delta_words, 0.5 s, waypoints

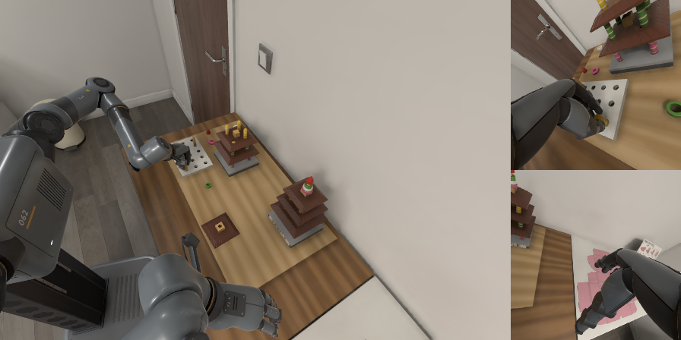R 6 570 104, 0 100 -1, 100 0 -6, 96, tips 17 -13 122, 29 106 123, 6 107 125, -18 107 121. L -254 807 682, 0 100 2, -25 2 -97, 11, tips 17 -34 124, 25 -61 124, 6 -61 124, -13 -40 66. Base. Camera 1664, 4 77 64, 100 -5 0

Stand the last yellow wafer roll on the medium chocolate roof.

R right 0 L right 1 up 13 away 1 close 11t500494499i500504499m500504499r500500499 B500500500
